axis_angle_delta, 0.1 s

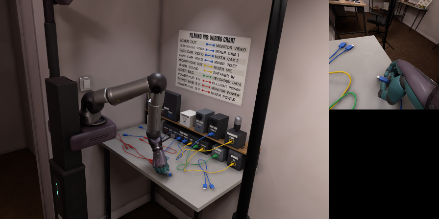R 341 -288 16, 36 -22 -91, -72 -68 -13, 8, tips 17 31 106, 18 64 108, 6 43 74, -10 40 66, -22 39 59. Base. Camera -594 -1186 858, 66 67 -34, 72 -69 5

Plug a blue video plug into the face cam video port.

position: 0.0 0.0 0.7; gripper: 0.8; thumb: 0.0 -0.1 0.1; index: 0.0 0.0 0.0; middle: 0.0 0.0 -0.1; ring: 0.0 0.0 -0.1; little: 0.1 0.0 -0.1
base: 0.0 0.0 0.0
